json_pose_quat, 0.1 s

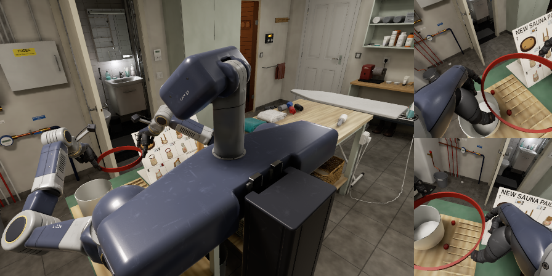R 640 -41 1144, 7 39 -92, 99 -17 0, 48, tips 13 4 124, 14 90 125, 6 44 72, -10 41 64, -21 39 58. L 671 138 1143, -6 -38 -92, -99 16 0, 48, tips 13 -4 124, 13 -90 125, 7 -44 73, -10 -40 65, -21 -39 58. Base. Camera -252 287 1645, 70 -56 -45, -64 -77 -4
{"right": {"position": [0.640, -0.041, 1.144], "rotation": [0.127, -0.748, -0.633, -0.154], "gripper": 0.048, "thumb": [0.013, 0.004, 0.124], "index": [0.014, 0.090, 0.125], "middle": [0.006, 0.044, 0.072], "ring": [-0.010, 0.041, 0.064], "little": [-0.021, 0.039, 0.058]}, "left": {"position": [0.671, 0.138, 1.143], "rotation": [0.151, 0.635, -0.747, 0.126], "gripper": 0.048, "thumb": [0.013, -0.004, 0.124], "index": [0.013, -0.090, 0.125], "middle": [0.007, -0.044, 0.073], "ring": [-0.010, -0.040, 0.065], "little": [-0.021, -0.039, 0.058]}, "base": [0.000, 0.000, 0.000]}

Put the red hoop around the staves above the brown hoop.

{"right": {"position": [0.628, -0.081, 1.148], "rotation": [0.127, -0.748, -0.633, -0.153], "gripper": 0.047, "thumb": [0.015, 0.005, 0.124], "index": [0.016, 0.089, 0.126]}, "left": {"position": [0.660, 0.091, 1.148], "rotation": [0.155, 0.629, -0.751, 0.128], "gripper": 0.047, "thumb": [0.015, -0.005, 0.124], "index": [0.015, -0.089, 0.126], "middle": [0.006, -0.043, 0.074], "little": [-0.021, -0.039, 0.059]}}
